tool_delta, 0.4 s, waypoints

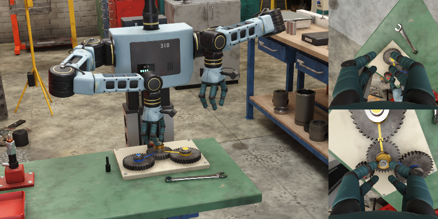R -65 715 1664, -1 100 1, -39 0 -92, 22, tips 19 -19 131, 19 19 131, -19 19 131, -19 -19 131. L 149 570 1624, 0 100 0, -56 0 -83, 29, tips 18 23 131, 19 -23 131, -19 -23 131, -19 23 131. Base. Camera 796, -1 34 94, 100 4 0

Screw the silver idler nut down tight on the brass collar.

R511518500499500373499t500500501i500500500m500500500r500500500 L500500500500500500499i500500500m500501500r500499500 B500500500
